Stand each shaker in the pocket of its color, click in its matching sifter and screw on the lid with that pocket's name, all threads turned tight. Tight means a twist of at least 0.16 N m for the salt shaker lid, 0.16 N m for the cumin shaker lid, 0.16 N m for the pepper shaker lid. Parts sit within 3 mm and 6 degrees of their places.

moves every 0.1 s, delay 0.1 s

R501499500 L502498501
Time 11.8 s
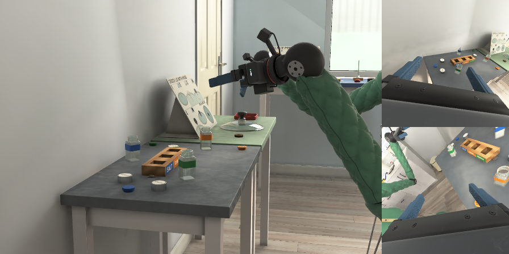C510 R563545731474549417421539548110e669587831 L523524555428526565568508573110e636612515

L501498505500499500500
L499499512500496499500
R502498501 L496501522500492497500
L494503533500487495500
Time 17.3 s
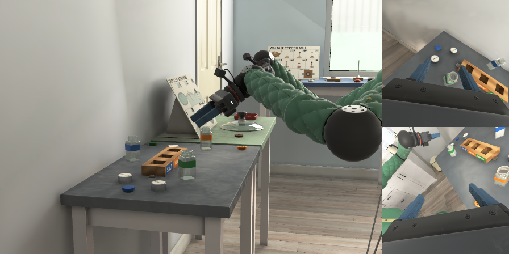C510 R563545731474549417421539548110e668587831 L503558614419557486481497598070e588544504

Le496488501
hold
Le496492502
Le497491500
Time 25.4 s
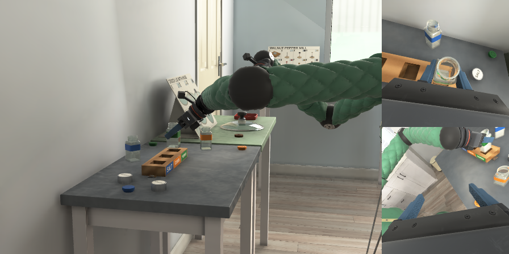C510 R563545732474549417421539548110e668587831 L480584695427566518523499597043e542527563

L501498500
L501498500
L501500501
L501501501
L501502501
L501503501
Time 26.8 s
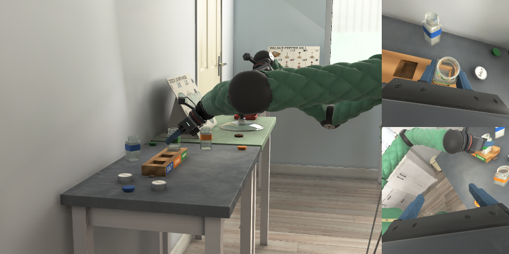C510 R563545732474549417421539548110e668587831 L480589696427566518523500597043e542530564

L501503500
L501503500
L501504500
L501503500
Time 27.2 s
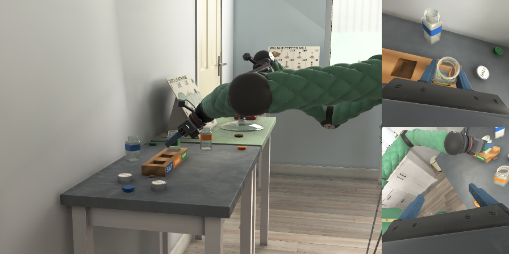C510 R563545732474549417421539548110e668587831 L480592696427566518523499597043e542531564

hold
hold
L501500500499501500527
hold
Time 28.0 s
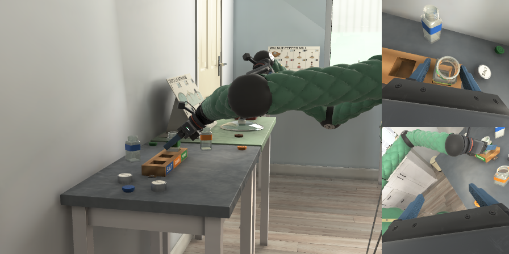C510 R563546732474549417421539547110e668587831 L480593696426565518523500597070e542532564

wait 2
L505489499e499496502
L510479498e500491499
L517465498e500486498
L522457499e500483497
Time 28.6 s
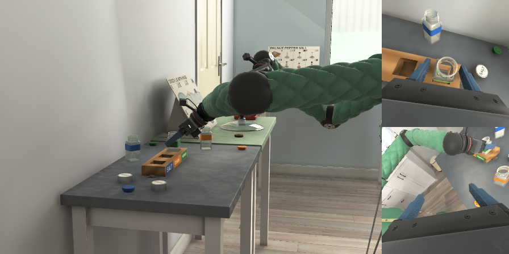C510 R563545732474549417421539547110e669586831 L482589696427565518524500597070e542529563

L526460509500503500500e498486504
L526469519500506500500e496489509
L522480522500511500500
L516489519500517501500
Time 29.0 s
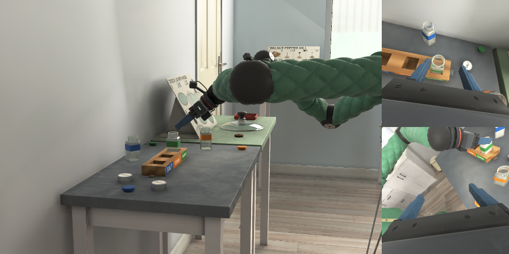C510 R563545732474549417421539548110e669586831 L492574699427565521528500596070e542522563

L513494517501520501500
L513494516501520500500
L514494517501520500500e501497496
Re499500499 L514495518501520500500e501496498
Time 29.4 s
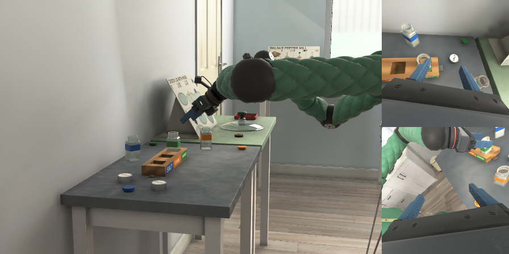C510 R563545732474549417421539547110e669586831 L498571707435565540552500585070e543522560

Re498501500 L513496517501520501500e500497500
Re496506497 L513498517501520501500
L514497517501520500500
L514498517500520500500
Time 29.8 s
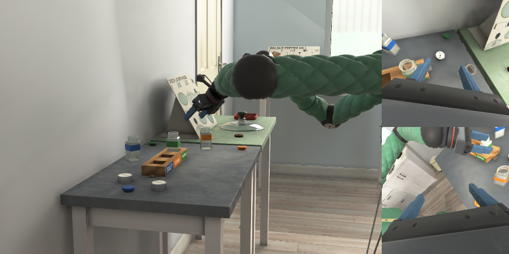C510 R563545732474549417421539548110e669586831 L503570715449563558575500566070e544519558

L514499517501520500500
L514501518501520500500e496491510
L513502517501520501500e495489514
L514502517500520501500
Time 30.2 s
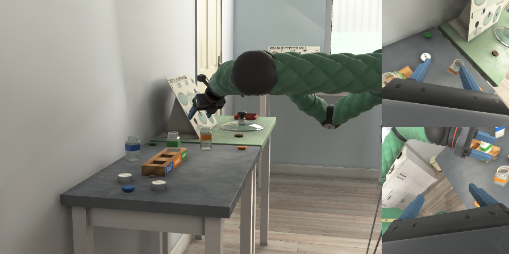C510 R563545732474549417421539548110e669587831 L509570722468563571591499542070e543516559

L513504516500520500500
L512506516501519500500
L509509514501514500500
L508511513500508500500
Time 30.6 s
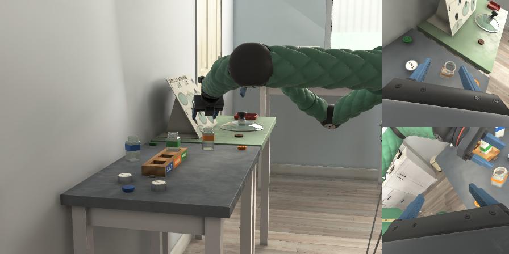C510 R563545732474549417421539548110e669586831 L514572729489562577599500515070e541513564

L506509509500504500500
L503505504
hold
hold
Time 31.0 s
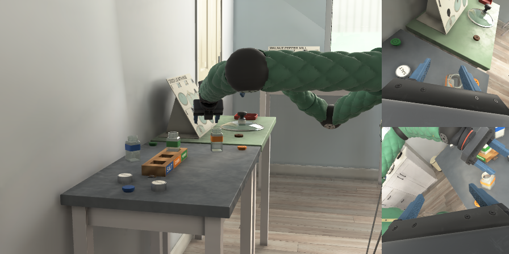C510 R563546732474549417421539547110e669586831 L516576733495562578600500507070e540516568

hold
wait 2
L506499496
L512499492500499500500
L519498487499497500500e503494492
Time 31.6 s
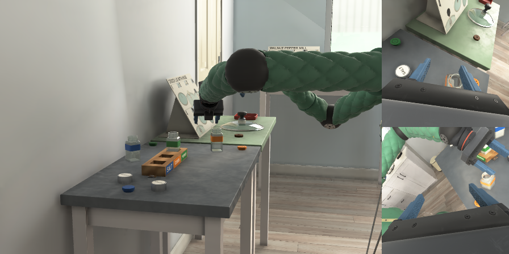C510 R563546732474549417421539547110e669586831 L516577733495562578600500507070e540516567

L523498483498496500500e504493491
L521498485498496500500e504497490
L516500490e502501494
L509500495
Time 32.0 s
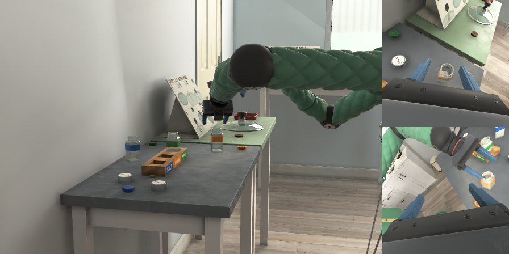C510 R563545732474549417421539548110e668587831 L524576727491563577599500512070e542513562

L505498498
hold
hold
hold
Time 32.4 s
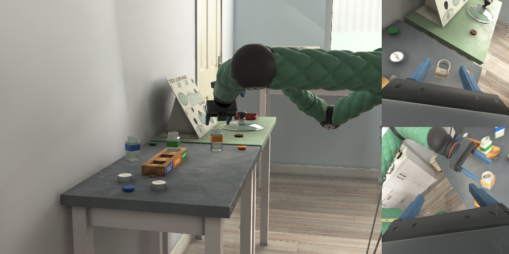C510 R563546732474549417421539548110e668587831 L526577725491564577599500512070e543513560

L501505502
L501513505
L501521508500499501500
L500526511e492515519
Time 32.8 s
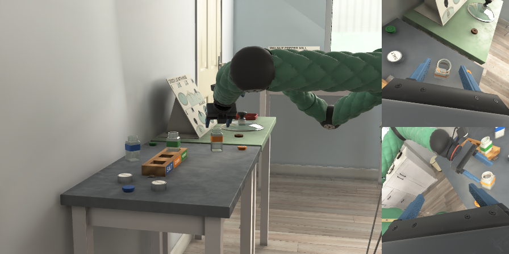C510 R563545732474549417421539548110e668587831 L526580727491564577599500512070e542515561

L500528511500499500500
L500526510
L501521508
L500512506
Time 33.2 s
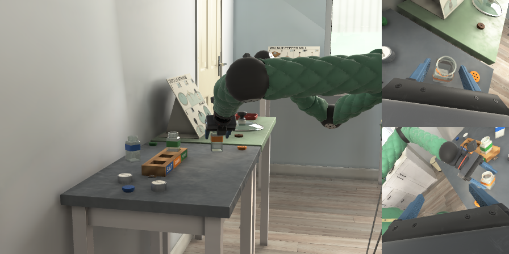C510 R563546732474549417421539547110e669586831 L526593731490564576599500513070e540522567

L501507503
hold
hold
L502499500500500500460
L501499500500500500460
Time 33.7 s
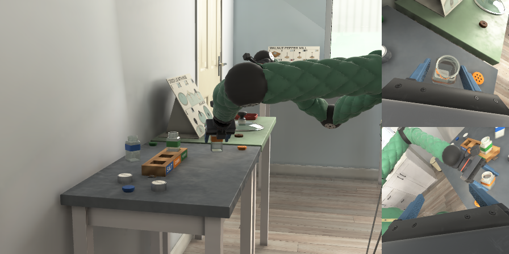C510 R563545732474549417421539547110e669586831 L526595732490564576599500513070e540525569

L501499500500500500460
L501499499500500500460
L502499499500500500490
L501499500500500500490
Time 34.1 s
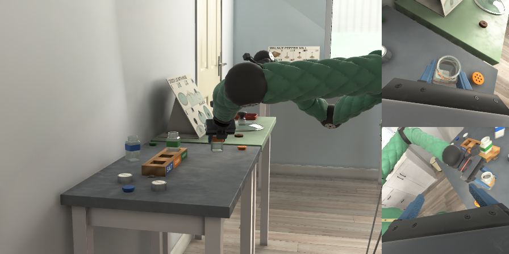C510 R563545732474549417421539548110e669586831 L526595732490564576599500513043e540525569

L501499500500500500490
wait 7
L501500499
hold
hold
L502491499
L501481499
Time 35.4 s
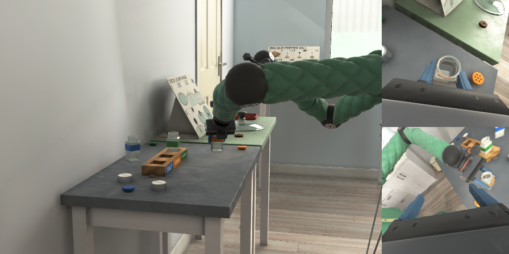C510 R563545732474549417421539548110e669586831 L526595732490564576599499513043e540525569

Re498502498 L497466495e501481497
L492456489500499501500e503474492
L486458482500494500500e506479485
Re498502498 L481465477500488500500e507489483
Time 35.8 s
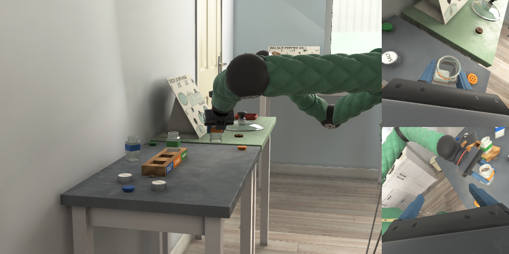C510 R563545732474549417421539547110e669586831 L524584730489564576599500514043e541518566

L478473475500484500500e507497482
L474474473500482500500e507499482
L474482470500482500500e507504484
L474482470500482501500e507501485
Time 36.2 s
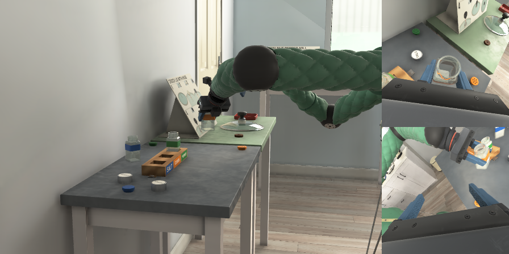C510 R563546732474549417421539548110e669586831 L514571720473564572594500535043e545514556

L474485469500481501500e506501488
L473487468500481500500
L472489468500481500500
L473494467500481500500e504505492
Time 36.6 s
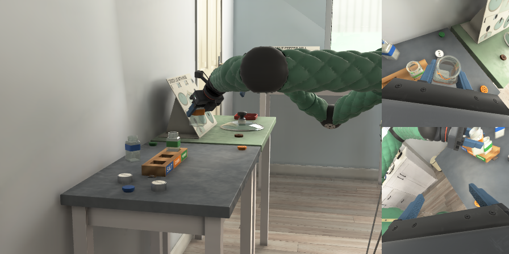C510 R563545732474549417421539548110e669586831 L502565706455564562581500559043e548514548

L472496466500481500500e504502492
L472499466500482501500e503505494
L473503467499482501500e501507498
L475507468500481500500e500508499
